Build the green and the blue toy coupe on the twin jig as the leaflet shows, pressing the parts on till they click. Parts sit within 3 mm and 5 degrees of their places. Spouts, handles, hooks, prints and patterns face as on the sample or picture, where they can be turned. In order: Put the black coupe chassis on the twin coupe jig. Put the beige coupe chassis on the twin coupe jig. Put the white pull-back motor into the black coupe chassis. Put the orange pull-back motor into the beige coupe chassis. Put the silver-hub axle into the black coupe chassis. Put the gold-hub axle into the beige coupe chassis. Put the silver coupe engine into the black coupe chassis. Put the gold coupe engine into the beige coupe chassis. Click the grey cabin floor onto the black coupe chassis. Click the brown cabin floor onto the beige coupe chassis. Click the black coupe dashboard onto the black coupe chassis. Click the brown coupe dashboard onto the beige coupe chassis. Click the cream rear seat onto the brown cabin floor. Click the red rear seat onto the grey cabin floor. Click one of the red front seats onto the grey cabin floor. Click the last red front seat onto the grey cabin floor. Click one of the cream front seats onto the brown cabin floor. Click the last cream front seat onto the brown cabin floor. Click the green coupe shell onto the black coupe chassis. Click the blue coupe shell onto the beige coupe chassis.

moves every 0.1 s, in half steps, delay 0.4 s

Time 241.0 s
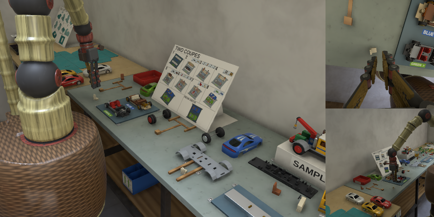C527 R419639592512599490578484440013e411497520

hold
hold
hold
R500500498500498500505
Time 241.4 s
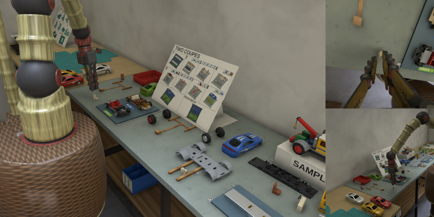C527 R417644595512599491580485442013e409501526

R500504496502496500500
R500508496502494498500
R502510496500494498500
R502514496500496498500
R502516496
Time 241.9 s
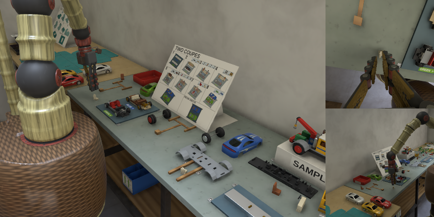C527 R416644595512599491581485443013e409501526

R500518496
R503518494
R503520494
R502518496
